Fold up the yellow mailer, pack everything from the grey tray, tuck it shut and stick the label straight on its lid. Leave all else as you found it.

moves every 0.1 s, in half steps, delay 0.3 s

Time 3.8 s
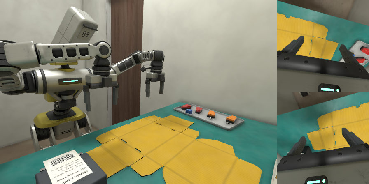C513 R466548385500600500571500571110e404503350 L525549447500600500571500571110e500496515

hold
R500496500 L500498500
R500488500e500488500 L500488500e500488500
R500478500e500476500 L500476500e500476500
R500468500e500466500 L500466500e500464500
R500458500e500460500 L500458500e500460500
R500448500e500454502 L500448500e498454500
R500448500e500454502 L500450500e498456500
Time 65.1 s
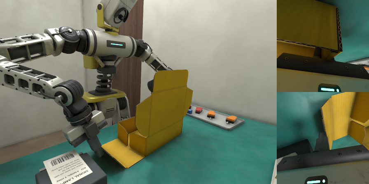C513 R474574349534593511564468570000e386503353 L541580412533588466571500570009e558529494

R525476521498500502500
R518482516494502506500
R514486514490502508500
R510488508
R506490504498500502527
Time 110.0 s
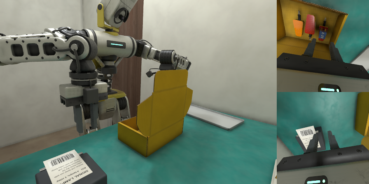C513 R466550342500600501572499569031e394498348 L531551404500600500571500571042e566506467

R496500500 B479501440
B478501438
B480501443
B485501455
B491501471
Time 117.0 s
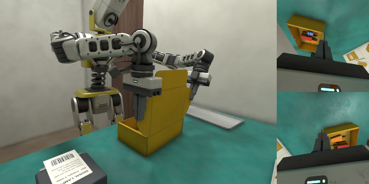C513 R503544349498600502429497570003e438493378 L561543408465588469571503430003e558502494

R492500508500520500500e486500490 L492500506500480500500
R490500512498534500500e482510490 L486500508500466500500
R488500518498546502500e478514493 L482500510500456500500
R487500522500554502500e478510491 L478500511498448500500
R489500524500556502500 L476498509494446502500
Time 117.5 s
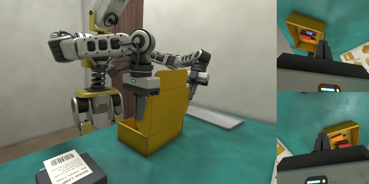C513 R502544350498600502437497577003e437493377 L560543409469589465578503438003e559502497

R491500524500556502500 L474498507488444502500
R495500526500558502500 L474498505484444502500
R495500528498558500500 L474500503482444500500
R495500528498558498500 L472502501482444498500
R497502528498558496500 L472502499480444495500
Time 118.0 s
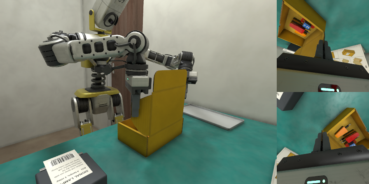C513 R499544356499600501480499598003e430496375 L554543412491586450599501483003e560503510

R499504528496558494500 L472504499478446491500
R499506528496556490500 L470506499474448489500
R499508528494554486500 L470510499472448485500
R501510528492550482500 L472512499468450483500
R501510526489548478500e472522499 L474514499467454481500
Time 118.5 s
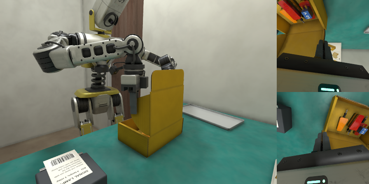C513 R498545364504600496532503595003e426501374 L547543412524575439594497534003e558509514

R501512524489540476500 L476516501469462481500
R497516520487532474500 L478518503469470481500e461550481
R494520518483520474500 L480524509471480479500e468540497
R492524514479512475500 L482528510471488477500e470536509
R490526512477506475500 L486532512473496475500e474530517
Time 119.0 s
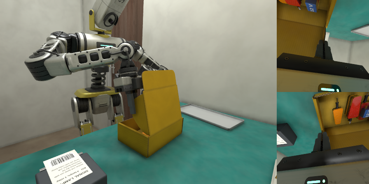C513 R498548371519596481568501573003e418508374 L540546412560550438572499569003e548526506

R490526510477502475500 L486532512475500475500e478522517
R490524508477500479500 L490530512479502477500
R492520506482498484500 L492526510485502478500
R496512502490498492500 L496520508492502488500
L498512504498500496500
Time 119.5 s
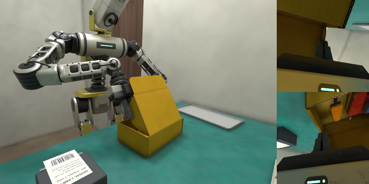C513 R496555375541582460573497568003e406517376 L536552414572518433567504574003e541534508

hold
hold
R500500500500500502522
hold
hold
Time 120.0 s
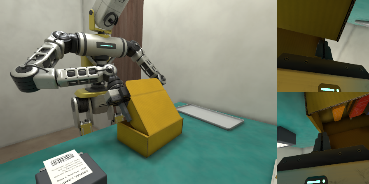C513 R496557375546576455572497569003e402519377 L535554415573508432568503573003e539536509

hold
R496496504
R480472513500498500500
R459444521500496500500
R440432510
R434432492504500504500
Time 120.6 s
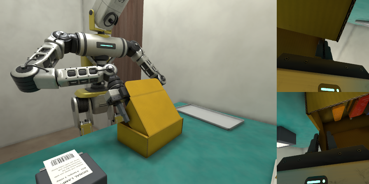C513 R495556375546577455572498569025e402519377 L535554415572508432569503573003e539536509

R449426479512500514500e473444477
R475416479521498523490e513436472
R504410482525498527500
R522412489525498527500
R542426511525498527500e596434487
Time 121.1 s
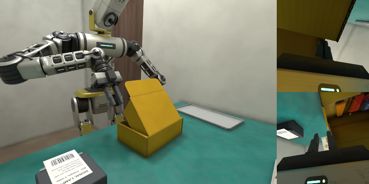C513 R482540376544580459571498571025e392510373 L535554415572508432568502573003e539536509

R557444534525498529485e604422495
R564472556525498529500e604420507
R564498570525498527500e599432519
R562514576525498525500e595444529 Le500498500
R556520575523498523500e589470536
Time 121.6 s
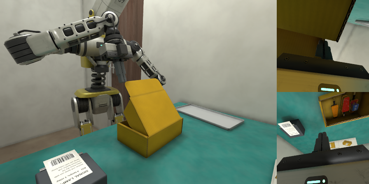C513 R489519377522596480570499572000e413493369 L535554415572508432569502573003e539536509

R527520555514500516500
R497520532
R480524519
R478530517
R482536516
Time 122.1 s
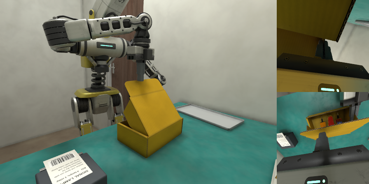C513 R503522395500600500569500573000e435482375 L535554415572508431569503573003e539536509

R486542512
R490546508496500496500
R496544502492500492500
R502542498492500490500
R506538494492500490500
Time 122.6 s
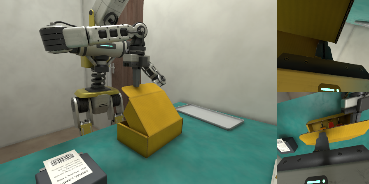C513 R499529399500600500569500573000e432486374 L535555416572508431569502573003e539536509

R508534490492500492500
R510532488492500492500
R512528486492500492500
R512524486494500494500
R510518488494502496500
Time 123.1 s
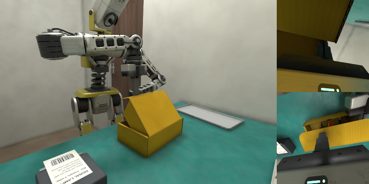C513 R499539399507600493569500573000e429491373 L535555416572509432569502573003e539536509

R506512492496502496500
R504508494
hold
hold
hold
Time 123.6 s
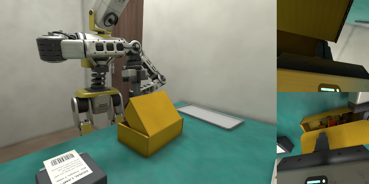C513 R501543397513599488569500573000e429493373 L535555416572509432569502573003e539536509

R498498500 L502500500500500502522
R494490502500498500500 L498498502
R494486504e500486498 L478498515498496500500
R496486502 L459498527498494500500
R498492500 L457496533500496500500
